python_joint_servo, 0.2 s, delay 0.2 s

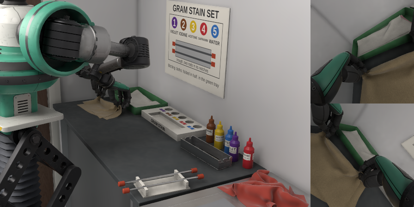R joints 79 0 -108 76 -147 66 -87, 516 123 881, 13 -2 -99, 99 10 13, 0, tips 18 49 120, 24 60 125, 4 53 124, -12 52 122, -27 54 109. L joints 16 31 -8 92 34 -57 3, 560 303 879, 11 -5 -99, -99 10 -12, 0, tips 14 -56 118, 23 -51 123, 3 -58 126, -13 -52 122, -27 -54 110. Torso joints 334. Base. Camera -574 -1107 1422, 70 65 -31, 69 -73 1
right.servo_j([1.387, 0.001, -1.890, 1.328, -2.568, 1.154, -1.525])
right.gripper.move(0.000)
right.move_thumb(0.018, 0.049, 0.120)
right.move_index(0.024, 0.060, 0.125)
right.move_middle(0.004, 0.053, 0.124)
right.move_ring(-0.012, 0.052, 0.122)
right.move_little(-0.027, 0.054, 0.109)
left.servo_j([0.286, 0.547, -0.141, 1.608, 0.586, -1.003, 0.047])
left.gripper.move(0.000)
left.move_thumb(0.014, -0.056, 0.118)
left.move_index(0.023, -0.051, 0.123)
left.move_middle(0.003, -0.058, 0.126)
left.move_ring(-0.013, -0.052, 0.122)
left.move_little(-0.027, -0.054, 0.110)
torso.move(0.334)
base.move(0.000, 0.000, 0.000)

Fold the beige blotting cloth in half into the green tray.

right.servo_j([1.379, 0.001, -1.894, 1.309, -2.580, 1.136, -1.523])
right.move_thumb(0.020, 0.069, 0.108)
right.move_index(0.020, 0.041, 0.117)
right.move_middle(0.004, 0.048, 0.121)
right.move_ring(-0.012, 0.053, 0.122)
left.servo_j([0.292, 0.538, -0.144, 1.587, 0.583, -0.975, 0.039])
left.move_thumb(0.019, -0.070, 0.108)
left.move_index(0.020, -0.039, 0.118)
left.move_middle(0.004, -0.047, 0.120)
